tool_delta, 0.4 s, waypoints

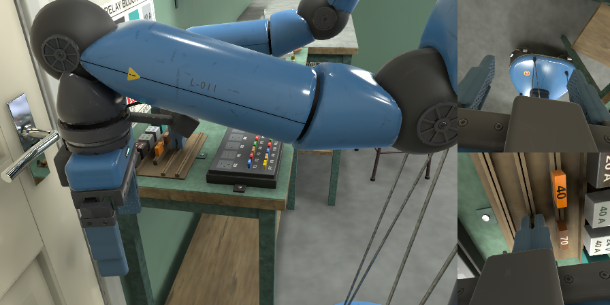R -138 456 832, 0 100 0, -98 0 21, 4. L -139 315 359, 0 100 0, -5 0 100, 94. Base. Camera 1303, -2 51 86, 100 4 0

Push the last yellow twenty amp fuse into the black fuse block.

R499497481500500501496 L500500499 B500500500
